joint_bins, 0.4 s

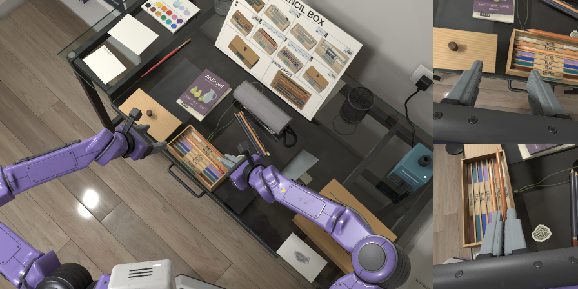R joints 120 26 45 108 92 9 15, 536 20 838, 36 65 -67, 88 -48 1, 7. L joints 120 77 58 126 62 54 13, 524 237 879, 57 -30 -76, -46 -89 0, 63. Torso joints 626. Base. Camera 98 -81 2058, 36 11 -93, 31 -95 1

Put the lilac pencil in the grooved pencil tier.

119 131 136 132 72 136 174 0 128 129 128 128 128 128 128 172 128 128 128 128
